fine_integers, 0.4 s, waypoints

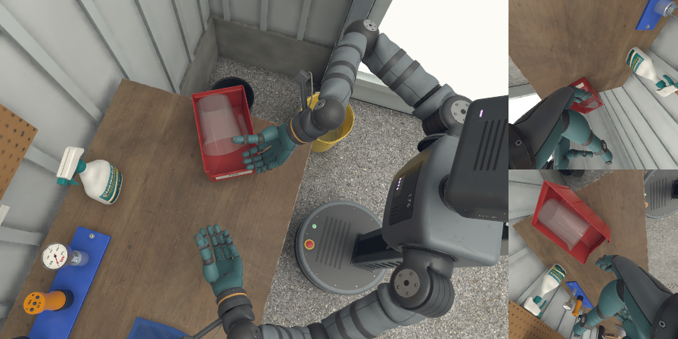R 489 7 265, 84 51 -17, -13 -10 -99, 96, tips 15 -23 118, 21 114 120, 4 114 121, -13 114 118, -28 111 98. L 506 213 267, 63 -75 20, -9 19 98, 96, tips 15 19 120, 21 -110 122, 4 -112 122, -12 -113 118, -27 -107 100. Camera 383 260 1021, 8 -27 -96, -95 -30 1
48873,725,26459,-15774,8680,-7624,9600,1521,-2252,11761,2084,11351,11960,386,11392,12113,-1263,11381,11789,-2837,11058,9785,50576,21309,26658,12893,5090,5465,9600,1521,1861,11982,2057,-11027,12230,378,-11227,12175,-1233,-11281,11833,-2729,-10697,10043

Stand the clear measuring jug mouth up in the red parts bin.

50431,-883,23459,-14699,11185,-9567,9600,1516,-1307,12279,2083,9668,12552,391,9530,12574,-1258,9468,12116,-2819,9694,10555,48311,28455,27658,12902,5093,5466,9600,1553,3664,10608,2057,-12943,10741,376,-13082,10766,-1235,-13070,10429,-3029,-12397,8443
